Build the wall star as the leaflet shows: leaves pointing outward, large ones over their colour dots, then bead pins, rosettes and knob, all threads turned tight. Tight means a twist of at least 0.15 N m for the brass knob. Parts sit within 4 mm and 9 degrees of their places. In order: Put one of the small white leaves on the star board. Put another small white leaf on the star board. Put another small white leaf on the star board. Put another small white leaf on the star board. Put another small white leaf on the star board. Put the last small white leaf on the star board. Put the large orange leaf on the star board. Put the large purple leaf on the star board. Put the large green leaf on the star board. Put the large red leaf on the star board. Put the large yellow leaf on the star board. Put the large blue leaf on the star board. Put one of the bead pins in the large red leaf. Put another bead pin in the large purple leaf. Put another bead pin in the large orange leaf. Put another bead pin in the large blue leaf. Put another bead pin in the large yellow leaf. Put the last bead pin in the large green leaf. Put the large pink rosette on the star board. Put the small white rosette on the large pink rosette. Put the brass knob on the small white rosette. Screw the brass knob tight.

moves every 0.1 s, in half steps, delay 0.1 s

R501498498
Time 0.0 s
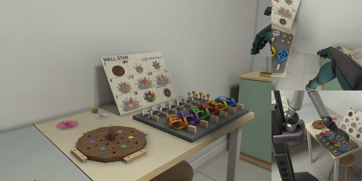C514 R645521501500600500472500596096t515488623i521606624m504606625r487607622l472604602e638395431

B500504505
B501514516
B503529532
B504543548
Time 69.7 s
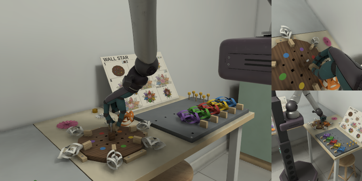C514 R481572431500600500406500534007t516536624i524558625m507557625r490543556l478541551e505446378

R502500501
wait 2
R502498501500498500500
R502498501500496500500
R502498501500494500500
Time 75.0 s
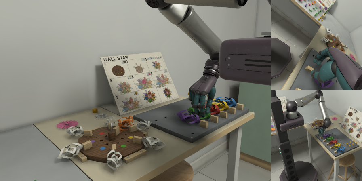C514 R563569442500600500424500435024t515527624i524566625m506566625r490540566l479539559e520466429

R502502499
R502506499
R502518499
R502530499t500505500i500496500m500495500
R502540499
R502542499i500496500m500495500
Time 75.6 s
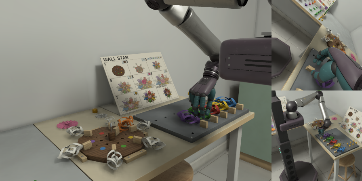C514 R563571442500600500424500435022t515528624i524566625m506565625r490540566l479539559e520467430

R502534499t500504500i500496500m500495500
R502524499t500504500i500496500m500495500
Rt500504500i500496500m500495500
Rt500499500i500495500m501500500
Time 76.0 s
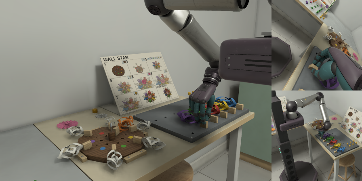C514 R563577443500600500424500435011t515534624i524560625m506559626r490540566l479539559e521471431

Rt500503499i499499500m500498499
Rt501509497i499498499m500496498r500500498l500500499
Rt502515495i499497498m499493497r500500497l500500497
R502498499t502515495i499494497r500500497
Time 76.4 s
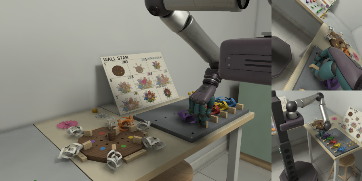C514 R563577443500600500424500435009t515534624i524559626m506558626r490540566l479539559e521471432

R501490498m500493497r500500497l501500497
R501478498t501513496r500500497
R501450498i499494498r500500497l501501498e489468484
R499420498r500500497l500500498e487448477
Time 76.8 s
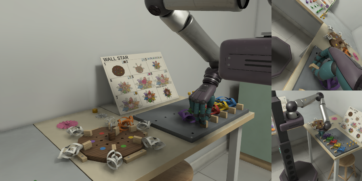C514 R563576443500600500424500435007t515536624i524559625m507558625r490540562l479539556e521471431

R484402496501496502500e478432461
R464398490501488502500m499492496r500501497l500500498
R430422481500476500500
R396448473500466500500
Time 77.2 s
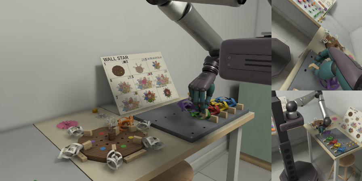C514 R560562442500600500426500433007t515536624i524559625m507557625r490540558l479540553e517459423

R367474467500458500500r499501499l500501499
R351488463500454500500e446472376
R344496459498450501500e454482380
R342498460500450500500r500501499l500501499e462490386
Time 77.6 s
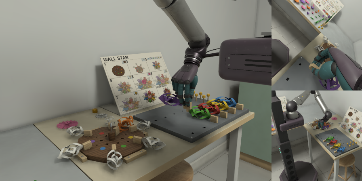C514 R543557438500600500440500420007t515536624i524559625m507557625r490541557l479541552e510453410

R342498460500448500500e471492396
R342498460500448500500e477500409
R341498458498448501500e481508422
R339498458499450502500e484514434
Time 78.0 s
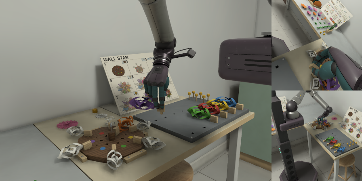C514 R518557432501600500464500407007t515536624i524559625m507557625r490542556l478542551e505452393

R342500460501450502500
R342500460501450502500
R346502460501450502500
R353506463501452502500
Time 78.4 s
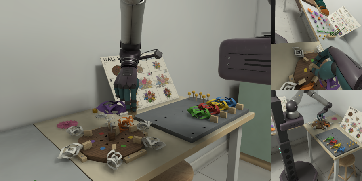C514 R493557426501600500490500400007t515536624i524559625m507557625r490542556l478542551e503455384

R378526468501460502500
R409548475501470502500
R445570485
R472578492501492502500
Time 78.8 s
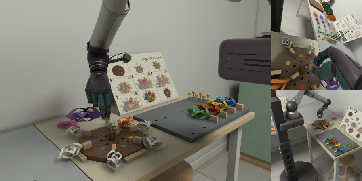C514 R473560421501600500513500401007t515536624i524559625m506557625r490542556l478542551e501463383

R491568497
R499548498
hold
hold
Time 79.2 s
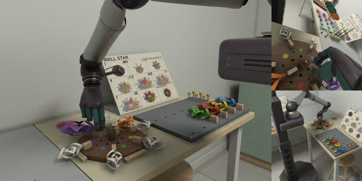C514 R469571420500600500517500401007t515536624i524559625m506557625r490542556l478542551e501471386

R502502499
hold
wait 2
R502498499500496500500
R502498499500494500500
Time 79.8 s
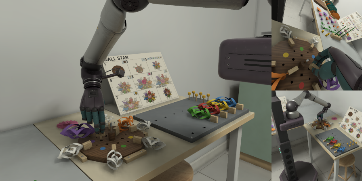C514 R469573420500600500517500401007t515536624i524559625m506557625r490542556l478542551e501472386

R502498501500492500500
R502498501500490500500
hold
hold
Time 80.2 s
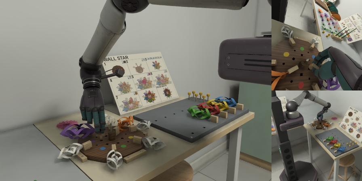C514 R469573420500600500520500402007t515536624i524559625m506557625r490542556l478542551e501473386

hold
hold
R502500499
R502504499
R502512499
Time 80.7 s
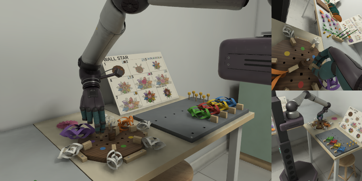C514 R468573420500600500522500403007t515536624i524559625m506557625r490542556l478542551e501473386

R502518499
R502522499
R502522499
R502516499
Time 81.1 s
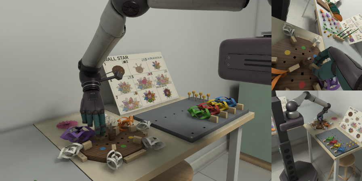C514 R468576420500600500522500403007t515536624i524559625m506557625r490542556l478542551e501475387

R502510499
R504506499
hold
hold
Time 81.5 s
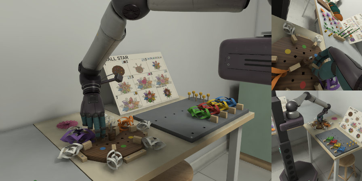C514 R468577420500600500522500403007t515536624i524559625m506557625r490542556l478542551e501477387

R502500499t500510497i499496499m499494497r500501500
Rt500503499i500499500m500498499
R502498499t500499500i500501500m500501500r500499500
R502496499t500497500i500503500m500503500r500499500
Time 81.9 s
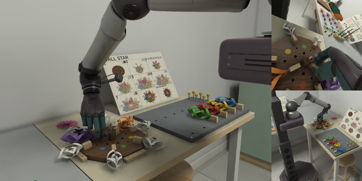C514 R468577420500600500522500403009t515535624i524559625m506558625r490543556l478542551e501477387

R502488499t500495500i500505500m500505500
R504474501t500493500i500507500m500508500r500500503l500498504
R506444500t500495500i500504500r500499504l500499503
R511418503500502500500r500499507l501498506
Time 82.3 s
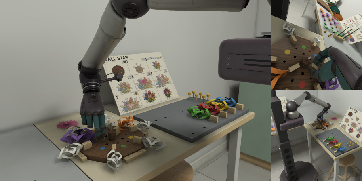C514 R469576420500600500522500403021t515529624i524565625m506565625r490541558l478540553e501476387

R534414511500510500500m500501500
R567428522500518500500r500500504l500500503
R608454534500530500500r500500502l500500502e505446494
R638476542498538501500r500500502l500500502
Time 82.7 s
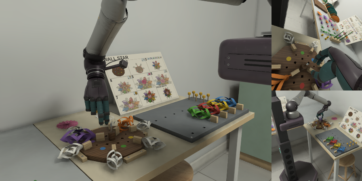C514 R474564422500600500517500401024t515528624i524566625m506567625r490540564l478540558e501466384

R658490547500544500500
R667496550500548500500
R670498551499548498500
R672498553499550498500
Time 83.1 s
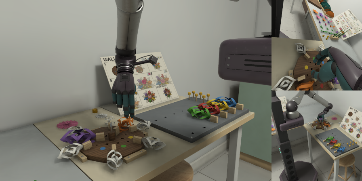C514 R500562430500600500491500400024t515527624i524566625m506567625r490540566l478539559e503458389

R670498553499548498500e520494582
R670498553500548500500e526502593
R672498551500548500500e530512600
R672500551500548500500e540520613
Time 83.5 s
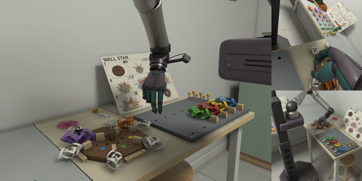C514 R523562438500600500468500405024t515527624i524566625m506567625r490540566l478539559e505457398

R672500551499550498500e548522617
R672500551499550498500e563522627
R670500551500550500500e574526630
R668502552500548500500e587530630
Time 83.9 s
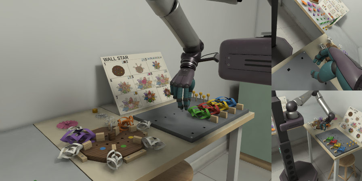C514 R549562446500600500444500417024t515527624i524566625m506567625r490540566l478539559e512460416

R654516546500542500500e590538619
R630530538500536500500e584544600
R591538525499526498500
R555534515
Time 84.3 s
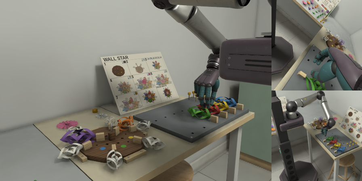C514 R572565453500600499427499431024t515527624i524566625m506567625r490540566l478539559e526465435

R525524507
R511512501502502499500
hold
hold
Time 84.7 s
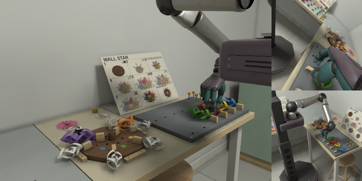C514 R577568454500600500424500435024t515527624i524566625m506567625r490540566l478539559e531470441

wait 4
R499500498
hold
hold
R502502499
R502508499
R502520499
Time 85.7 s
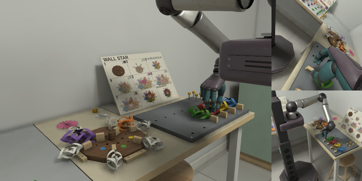C514 R577569454500600500424500435024t515527624i524566625m506567625r490540566l478539559e531470441

R501532498t500504500i500496500m500495500
R499540498
R499542498i500496500m500495500
R502534499t500503500i500496500m500495500
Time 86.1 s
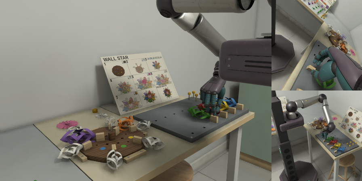C514 R576573454500600500424500435017t515531624i524563625m506562625r490540566l478539559e532473442

R502522499t500503500i500496500m500495500
R502512499t500503500i500496500m500495500
Rt500503500i500496500m500495500
Rt500499500m500500499
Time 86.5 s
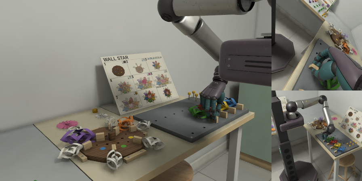C514 R576577454500600500424500435010t515533624i524558625m506557626r490540566l478539559e532475442

Rt500505498i499499499m500498498
Rt501511497i499497499m499496498r500500497l500500497
R502498499t501515495i499495498m499494497l501500497
R501488498t501513496r500500497
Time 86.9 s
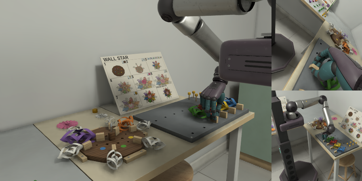C514 R577577454500600500424500435009t515534624i524558625m506557625r490540565l478539559e532475442

R501474498i499493497m500493497r500500497l501501498
R499442498l501501498
R497412497501504502500r500500497l500500498e485442484
R483396491500520500500r500500497l500500498e480424475
